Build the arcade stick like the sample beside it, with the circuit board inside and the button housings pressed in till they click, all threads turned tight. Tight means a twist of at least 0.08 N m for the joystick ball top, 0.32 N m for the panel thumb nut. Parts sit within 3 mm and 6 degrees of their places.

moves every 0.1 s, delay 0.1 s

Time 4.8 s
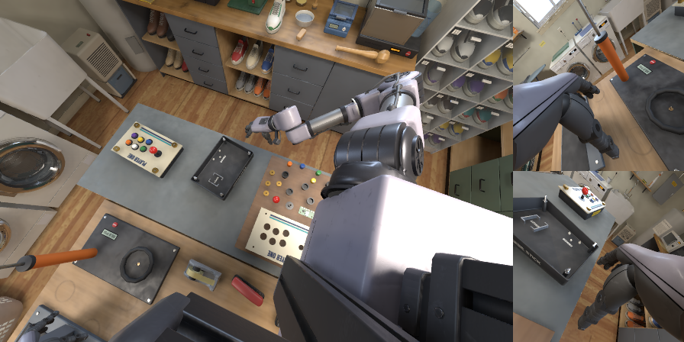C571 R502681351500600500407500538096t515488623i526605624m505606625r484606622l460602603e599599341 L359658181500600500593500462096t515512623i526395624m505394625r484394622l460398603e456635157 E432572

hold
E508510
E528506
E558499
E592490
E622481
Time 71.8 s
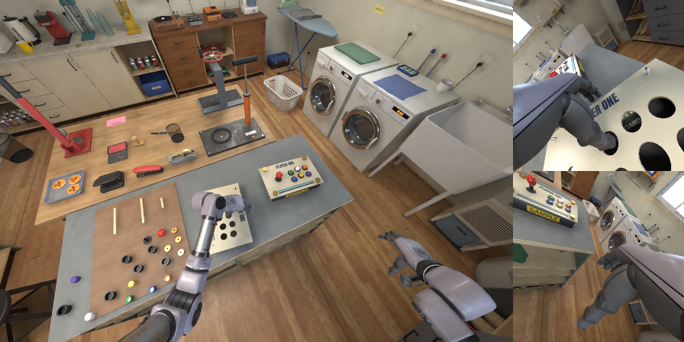C558 R618662269500600500519500598096t515488623i526605624m505606625r484606622l460602603e627602164 L482695317503600504404504473080t515499624i525404626m505404626r489460565l473462559e451650231 E511557

L500474500t500489500i499510500m500510500
L500476500t500489500i499511500m500511500
L500485500t500490500i499511500m500511500
Lt500498500i499510500m500510500
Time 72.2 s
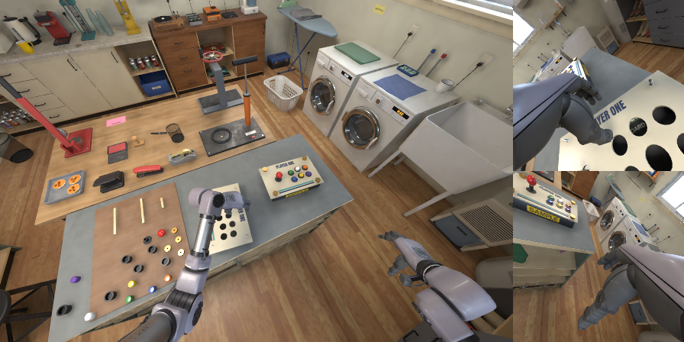C558 R618662269500600500519500598096t515488623i526605624m505606625r484606622l460602603e627602164 L482686317503600504404504473058t515487625i524415626m505415626r489460566l473462559e452650232 E511557

L500500499t500498500i500505500m500505500
Lt500502500i500501500m500501500
Lt500490498i500504499m500505498r500500499l500500499
Lt499500500i500502500m500502500r500499500l500501500 B499499501
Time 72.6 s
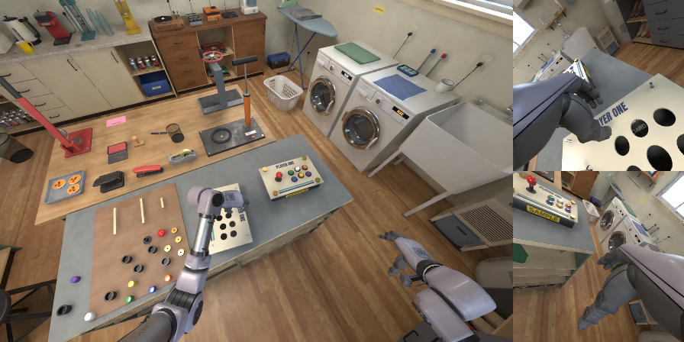C558 R618662269500600500519500598096t515488623i526605624m505606625r484606622l460602603e627602164 L482684317503600504404504473045t515483625i523423626m505423626r489460566l473462559e452650232 E511557

Lt500497500i500503500m500502500l500501500 B493494507
Lt500503501i500500501m500499501l500500501 B483485518
B471475530
Lt500501500i500499500r500501500 B462467540
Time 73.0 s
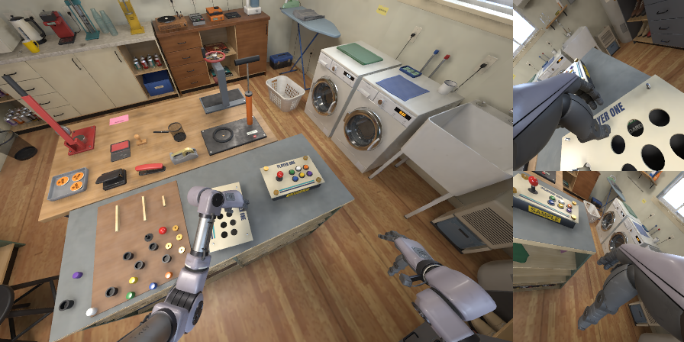C557 R613663270500600500518500598096t515488623i526605624m505606625r484606622l460602603e625603165 L476686316503600504404504471040t515481625i523426626m505425625r489459566l473463560e448651228 E511557

B458463544
B458462544
B461465541
B471474531
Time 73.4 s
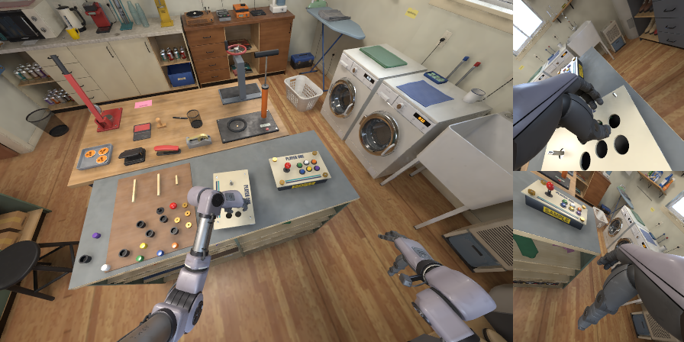C557 R617664271500600500518500598096t515488623i526605624m505606625r484606622l460602603e627604167 L479687316503600504404505471041t515481624i523425626m505425625r489460566l473463560e451652231 E511557

B482484520
hold
hold
hold
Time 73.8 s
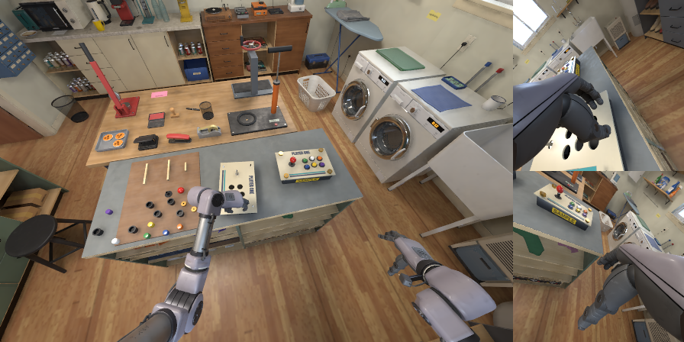C557 R615665270500600500520500598096t515488623i526605624m505606625r484606622l460602603e623605166 L479688318504600504404505473041t515481624i523425626m505425625r489460566l473463560e449653234 E511557

hold
hold
hold
L484501498500491500500
